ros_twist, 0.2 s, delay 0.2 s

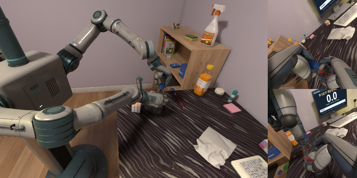R 586 308 142, 14 85 -50, 99 -17 0, 51, tips 17 11 123, 22 76 123, 5 80 123, -11 78 120, -28 72 107. L 586 307 219, -1 0 -100, -89 -46 1, 23, tips 16 -26 122, 23 -63 123, 5 -65 123, -8 -28 65, -17 -31 56. Camera 614 -291 623, -24 76 -60, 95 32 2

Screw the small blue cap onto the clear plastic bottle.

right_twist: {linear: {x: 0.000, y: 0.000, z: 0.000}, angular: {x: 0.00, y: 0.00, z: 0.00}}
right_gripper: {position: 0.037}
right_thumb: {thumb_x: 0.000, thumb_y: 0.000, thumb_z: 0.000}
right_index: {index_x: 0.000, index_y: 0.000, index_z: 0.000}
right_middle: {middle_x: 0.000, middle_y: 0.000, middle_z: 0.000}
right_ring: {ring_x: 0.000, ring_y: 0.000, ring_z: 0.000}
right_little: {little_x: 0.000, little_y: 0.000, little_z: 0.000}
left_twist: {linear: {x: -0.005, y: -0.001, z: 0.002}, angular: {x: 0.02, y: 0.00, z: -0.74}}
left_gripper: {position: 0.008}
left_thumb: {thumb_x: 0.000, thumb_y: 0.000, thumb_z: 0.000}
left_index: {index_x: 0.000, index_y: 0.000, index_z: 0.000}
left_middle: {middle_x: 0.000, middle_y: 0.000, middle_z: 0.000}
left_ring: {ring_x: 0.000, ring_y: 0.000, ring_z: 0.000}
left_little: {little_x: 0.000, little_y: 0.000, little_z: 0.000}
